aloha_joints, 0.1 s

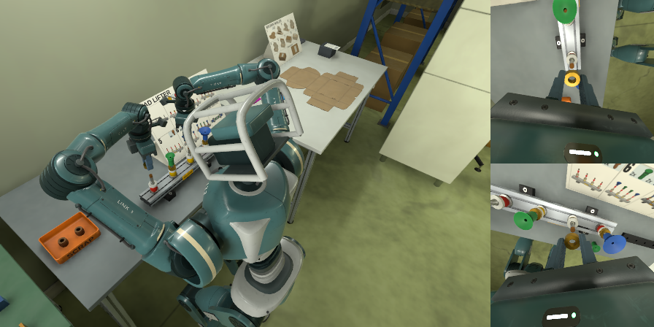R joints -46 144 62 104 -57 83 -153, 421 -156 1025, 0 0 -100, 50 -86 0, 27. L joints 133 18 -116 96 -50 78 138, 416 43 1026, 0 0 -100, -95 30 0, 27. Torso joints 309. Base. Camera -224 419 1734, 38 -60 -71, -80 -59 7
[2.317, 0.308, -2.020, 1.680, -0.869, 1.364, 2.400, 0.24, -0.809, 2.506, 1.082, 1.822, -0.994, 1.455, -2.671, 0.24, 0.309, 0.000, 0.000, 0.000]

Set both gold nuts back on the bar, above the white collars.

[2.307, 0.306, -2.026, 1.687, -0.878, 1.350, 2.404, 0.00, -0.817, 2.505, 1.075, 1.830, -1.004, 1.440, -2.668, 0.00, 0.309, 0.000, 0.000, 0.000]
